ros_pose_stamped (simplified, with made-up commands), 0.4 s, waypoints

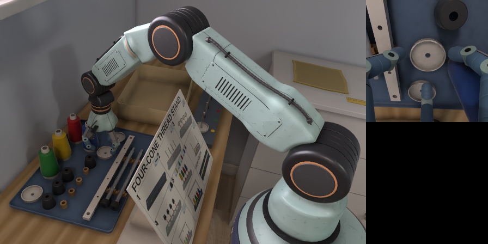R 557 -212 45, -2 1 -100, 89 -45 -2, 64, tips 0 -40 147, 35 20 147, -35 20 146. Base. Camera 185 462 751, 13 -78 -61, -96 -24 10
pose: {position: {x: 0.5571, y: -0.2123, z: 0.0450}, orientation: {x: -0.850, y: -0.526, z: 0.006, w: 0.008}}
gripper: {position: 0.0641}
thumb: {thumb_x: 0.0000, thumb_y: -0.0398, thumb_z: 0.1466}
index: {index_x: 0.0347, index_y: 0.0200, index_z: 0.1467}
middle: {middle_x: -0.0349, middle_y: 0.0201, middle_z: 0.1464}
base: {forward: 0.0000, left: 0.0000, turn_left: 0.000}

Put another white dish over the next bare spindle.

pose: {position: {x: 0.5581, y: -0.2119, z: 0.0187}, orientation: {x: -0.850, y: -0.526, z: 0.005, w: 0.008}}
thumb: {thumb_x: 0.0000, thumb_y: -0.0397, thumb_z: 0.1466}
index: {index_x: 0.0346, index_y: 0.0201, index_z: 0.1468}
middle: {middle_x: -0.0351, middle_y: 0.0201, middle_z: 0.1464}
base: {forward: 0.0000, left: 0.0001, turn_left: 0.000}
